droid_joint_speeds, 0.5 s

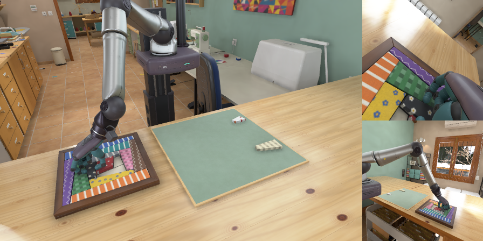R joints 46 68 14 75 97 -38 -64, 511 -437 19, 2 0 -100, 1 -100 0, 13, tips 17 27 107, 17 66 108, 6 45 63, -10 43 56, -22 41 51. Torso joints 872. Base. Camera 1135 -361 536, -79 33 -51, 40 92 -3

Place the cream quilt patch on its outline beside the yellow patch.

[-0.03, -0.17, 0.04, 0.18, -0.01, -0.01, 0.00, 0.75, -0.002, -0.018, 0.001, -0.002, 0.023, 0.000, 0.000, -0.002, 0.012, 0.000, -0.006, 0.010, -0.002, 0.001, 0.006, 0.000, 0.000, 0.000, 0.000]
